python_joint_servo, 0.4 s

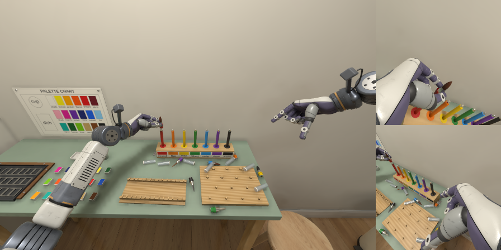R joints 90 65 -75 76 122 -73 7, 588 -330 260, -26 56 -79, 95 31 -9, 72, tips 15 -12 123, 15 106 124, 6 44 74, -10 40 66, -21 39 60. L joints 41 27 -23 86 60 -42 59, 724 134 186, 28 -90 -32, -96 -29 -1, 1, tips 15 -35 124, 16 -59 126, 6 -44 65, -10 -42 58, -21 -41 52. Torso joints 626. Base. Camera 139 1 558, 84 1 -55, 1 -100 0
right.servo_j([1.579, 1.126, -1.311, 1.329, 2.122, -1.276, 0.124])
right.gripper.move(0.072)
right.move_thumb(0.015, -0.012, 0.123)
right.move_index(0.015, 0.106, 0.124)
right.move_middle(0.006, 0.044, 0.074)
right.move_ring(-0.010, 0.040, 0.066)
right.move_little(-0.021, 0.039, 0.060)
left.servo_j([0.724, 0.479, -0.400, 1.503, 1.048, -0.733, 1.026])
left.gripper.move(0.001)
left.move_thumb(0.015, -0.035, 0.124)
left.move_index(0.016, -0.059, 0.126)
left.move_middle(0.006, -0.044, 0.065)
left.move_ring(-0.010, -0.042, 0.058)
left.move_little(-0.021, -0.041, 0.052)
torso.move(0.626)
base.move(0.000, 0.000, 0.000)

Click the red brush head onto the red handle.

right.servo_j([1.579, 1.126, -1.311, 1.328, 2.122, -1.277, 0.123])
right.move_middle(0.006, 0.043, 0.075)
left.servo_j([0.725, 0.471, -0.397, 1.494, 1.036, -0.732, 1.046])
left.gripper.move(0.000)
left.move_thumb(0.017, -0.042, 0.123)
left.move_index(0.017, -0.052, 0.123)
left.move_middle(0.007, -0.044, 0.066)
left.move_little(-0.021, -0.042, 0.052)
